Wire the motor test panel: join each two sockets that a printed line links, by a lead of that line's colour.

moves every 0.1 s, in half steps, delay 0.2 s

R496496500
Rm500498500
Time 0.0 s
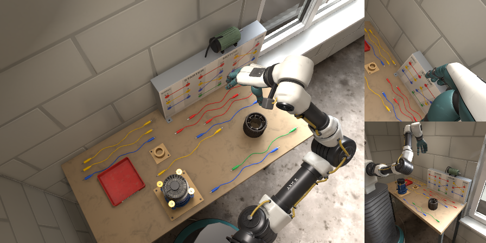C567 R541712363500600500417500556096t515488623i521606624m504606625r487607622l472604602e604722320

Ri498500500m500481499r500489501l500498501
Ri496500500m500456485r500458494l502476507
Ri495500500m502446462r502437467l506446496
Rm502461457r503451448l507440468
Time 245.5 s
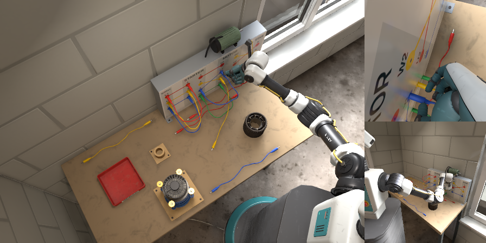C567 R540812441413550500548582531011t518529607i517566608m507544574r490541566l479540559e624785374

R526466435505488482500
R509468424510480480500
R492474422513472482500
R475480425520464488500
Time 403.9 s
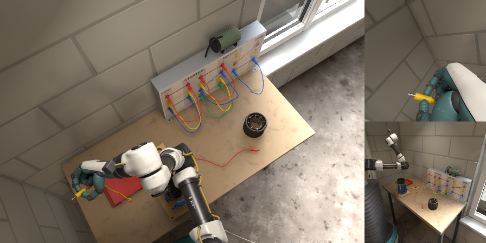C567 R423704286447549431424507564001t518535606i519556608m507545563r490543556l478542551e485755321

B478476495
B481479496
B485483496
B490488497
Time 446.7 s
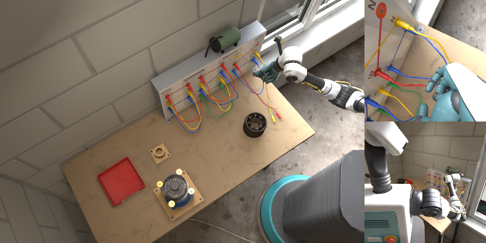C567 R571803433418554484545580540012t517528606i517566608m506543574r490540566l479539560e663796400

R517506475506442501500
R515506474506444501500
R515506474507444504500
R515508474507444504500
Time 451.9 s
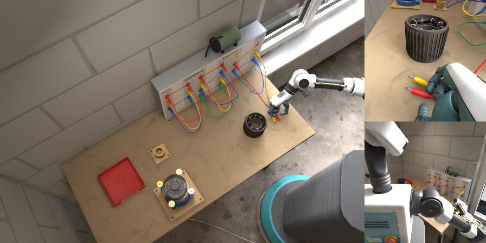C567 R607854405507586449401499485011t517528606i518565606m506543574r490540566l479539560e698793404

Rr499500500
hold
R503504495i499501502
R501498494i499502502
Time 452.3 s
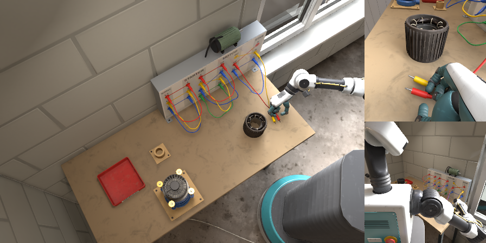C567 R607854405507586449401499485011t517528606i518565607m506543574r490540566l479539560e698793404

R503494490i499502502
R502492487
R502498487
R501504489r501501500
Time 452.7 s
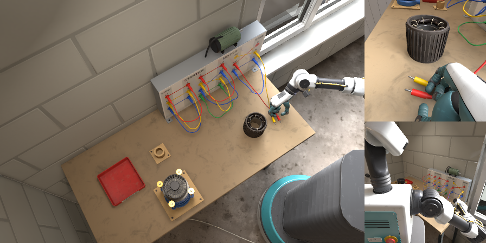C567 R607853404507586449401499485012t517528606i517566608m506543574r489540566l479539560e698793405

R502510492
R504512493
R503512495
hold
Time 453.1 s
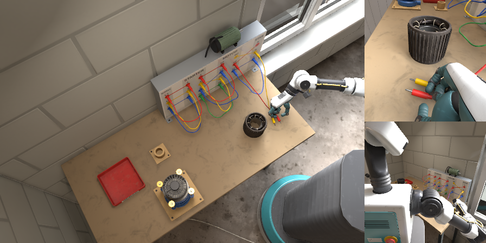C567 R607854403507586449401499485011t517528606i518565608m506543574r490541566l479539560e699793404

Rr500499500
hold
hold
Rr499500500
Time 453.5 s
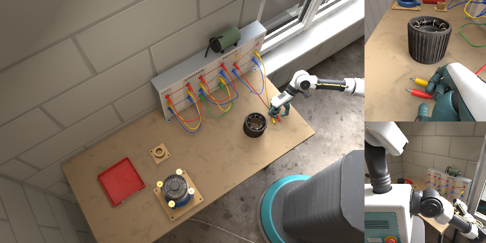C567 R607854403506586449401498485011t517528606i518565607m506543574r491540566l479539560e699793404

R504510493
R504504493503496495500i499502503
R504498493504492496500i499503503
R501488494510486498500
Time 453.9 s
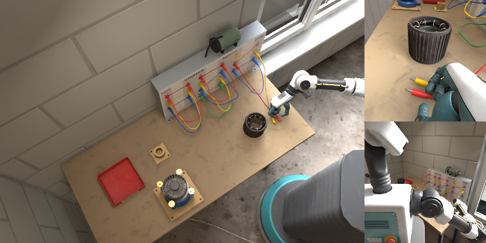C567 R607854403506586449401498485011t517528606i518565607m506543574r490540566l479539560e699793404

R498478495515478501500
R495470497519472503500i500500499
R494472499518472505500i500498498
R494480499514478503500
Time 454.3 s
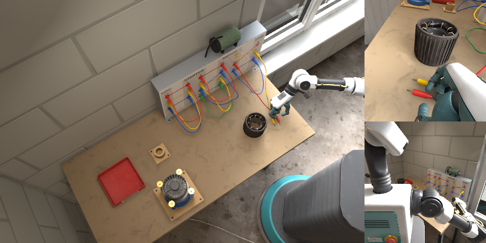C567 R607851402511590457404499473012t517528606i517568610m506543574r490540566l479539560e699792405

R496488498510486503500i500499499
hold
hold
hold
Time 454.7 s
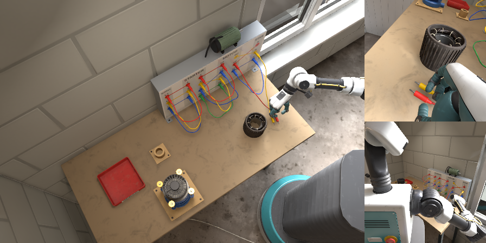C567 R606848403514593467408500461012t517528606i517566608m506543574r490540566l479539560e696793405

hold
R498500495500498500500
R497504492498496499500
R496510491498494499500
R496516491
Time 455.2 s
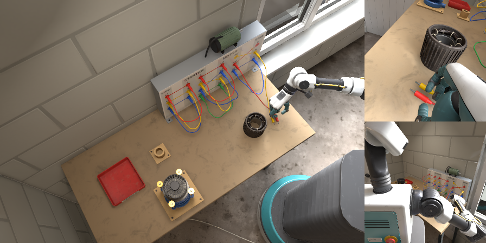C567 R606848403515593467409500460012t517528606i517566608m506543574r490540566l479539560e696793405

R499520493498496499500
R503520495498496499500
R505518498
R507514499
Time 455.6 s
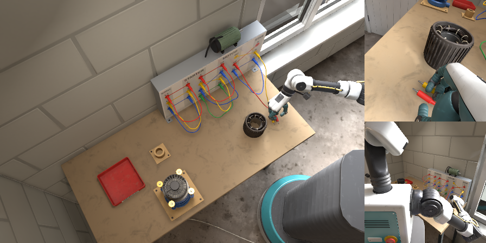C567 R606852401516593466410500457012t517528606i517566608m506543574r490540566l479539560e693797402

R509514500
R509516500
Ri499501502
Ri499501503
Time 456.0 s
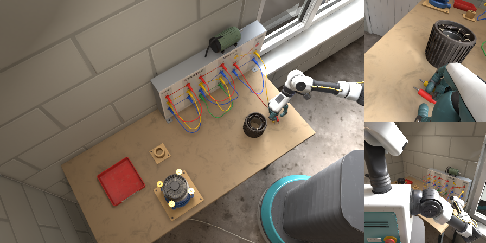C567 R607853401515593466410498456011t517528606i518565606m506543574r490540566l479539560e693797401

hold
R504514500i499503504
hold
hold
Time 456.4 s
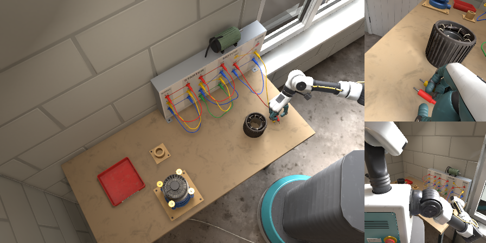C567 R607853402514593466410497456011t517528606i518564606m506543574r490540566l479539560e693797402

Ri498504504
hold
R504510497
R502504496
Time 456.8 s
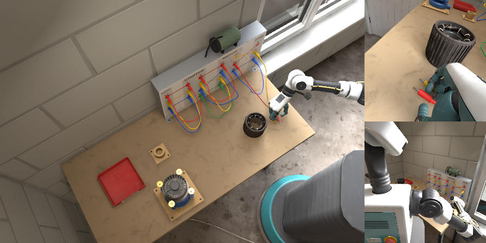C567 R607853402514593466410497456011t517528606i518564607m506543574r490540566l479539560e693797402

R501496494504500496500i498504503
R499488488508500497500
R502484479514502503500i499503501
R504486470519502507500i500501499
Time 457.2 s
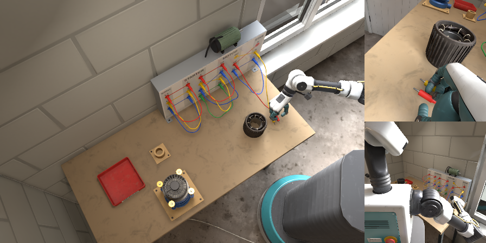C567 R607853401515593467410499456012t517528606i517566610m506543574r490540566l479539560e694796402

R508500471519500507500i501498498
R508510475515500505500i501497498
R507516486509498504500
R511516496505496503500i500499499
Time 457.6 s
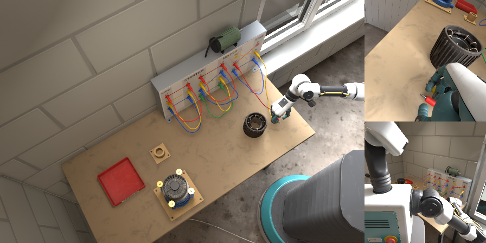C567 R608852397511597478410500456012t517528606i517567609m506543574r490540566l479539560e700796402

R516510504502492501500
R521504506500490500500
R525496508500488500500
R522492509498488499500
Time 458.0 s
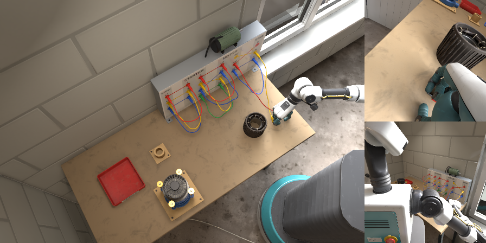C567 R611855397510598482412500453011t517528606i518566608m506543574r490540566l479539560e703796400

R513484509496488496500
R502478510494488495500
R487476513490488493500
R477476520486488488500
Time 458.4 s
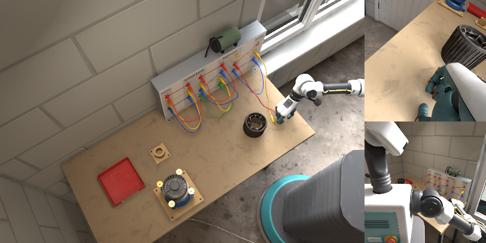C567 R615853399513597481416500446011t517528606i517566608m506543574r490540566l479539560e704791405

R470480525484486487500
R468484524484486487500
R475488519487490491500
R483490512492492494500
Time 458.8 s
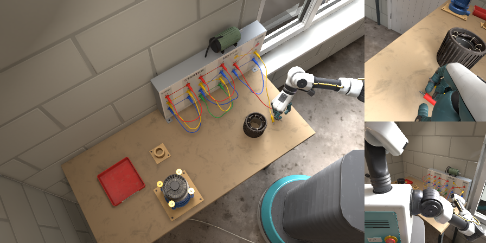C567 R611849403522594473421500438011t517528606i517566608m506543574r490540566l479539560e693794404

R493494505497496496500
hold
hold
hold
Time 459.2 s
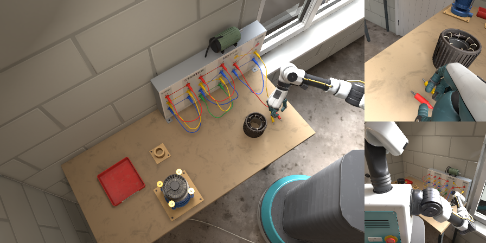C567 R608848405527591469424500435011t517528606i517566608m506543574r490540566l479539560e681798402

R502500496502504501500
R501506494502508501500
R501514494502512501500
R501520494501514503500
R503524495501512503500
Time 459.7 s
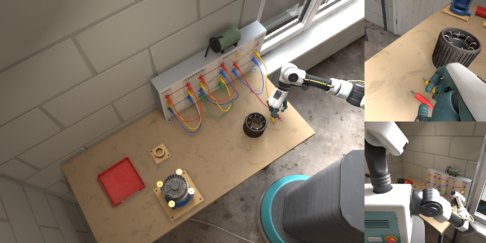C567 R608849405526592469423500437011t517528606i517566608m506543574r490540566l479539560e683798402

R503522495502508501500
R502516496
R501514498
R501512498
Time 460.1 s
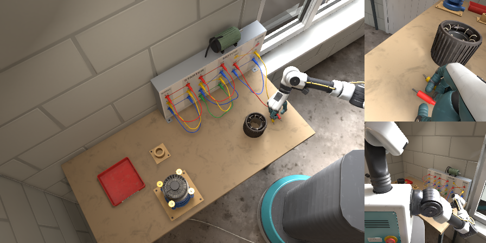C567 R608853404522592468418500443011t517528606i518564607m506543574r490540566l479539560e686799401

Ri499504502
Ri499502501
hold
R499500497t500500501
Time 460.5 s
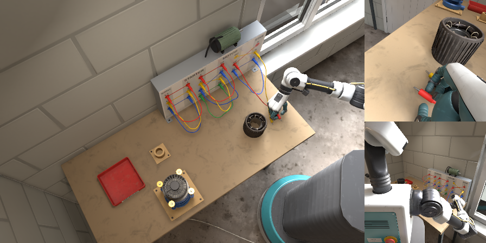C567 R608855404522592468418500443011t517528606i518565608m506543574r490540566l479539560e686799400

hold
Rt500505501i500496501
hold
Ri501495500
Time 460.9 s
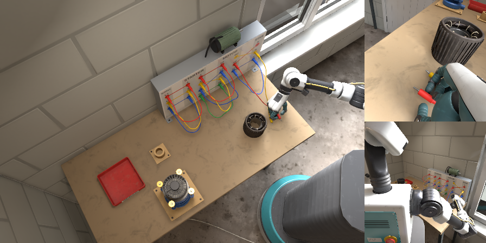C567 R608855404522592468418500443011t518528606i517565608m506543574r490540566l479539560e686799400

Ri501495500
Rt500502500i501495500
Rt499502500i500495500
Rt499500500i499500500
